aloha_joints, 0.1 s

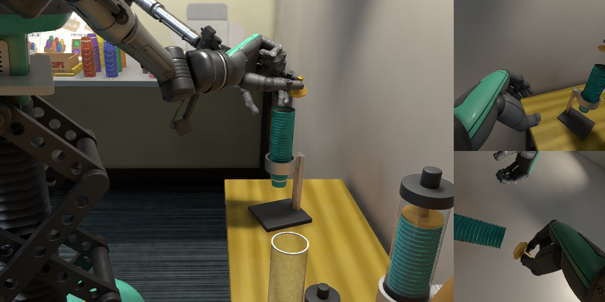R joints 36 88 -76 136 -60 -50 55, 452 -267 280, 90 -39 -22, 43 87 25, 0, tips 17 36 124, 16 56 125, 6 45 62, -10 43 56, -22 42 51. L joints 73 35 -101 94 -5 -7 122, 503 -72 172, -5 -70 -72, -90 34 -28, 41, tips 15 -19 124, 21 -75 125, 4 -75 125, -12 -76 122, -27 -78 109. Torso joints 282. Camera 76 -888 456, 35 85 -39, 93 -37 1
[1.272, 0.618, -1.771, 1.632, -0.095, -0.125, 2.133, 0.43, 0.015, -0.019, 0.124, 0.021, -0.075, 0.125, 0.004, -0.075, 0.125, -0.012, -0.076, 0.122, -0.027, -0.078, 0.109, 0.631, 1.537, -1.323, 2.381, -1.045, -0.878, 0.953, 0.00, 0.017, 0.036, 0.124, 0.016, 0.056, 0.125, 0.006, 0.045, 0.062, -0.010, 0.043, 0.056, -0.022, 0.042, 0.051, 0.282]

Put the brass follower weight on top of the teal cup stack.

[1.272, 0.618, -1.770, 1.633, -0.096, -0.126, 2.133, 0.43, 0.015, -0.018, 0.124, 0.021, -0.075, 0.125, 0.004, -0.076, 0.125, -0.012, -0.076, 0.122, -0.027, -0.078, 0.109, 0.610, 1.530, -1.339, 2.376, -1.148, -0.865, 0.889, 0.00, 0.019, 0.055, 0.116, 0.020, 0.037, 0.116, 0.006, 0.045, 0.063, -0.010, 0.043, 0.056, -0.022, 0.042, 0.051, 0.282]
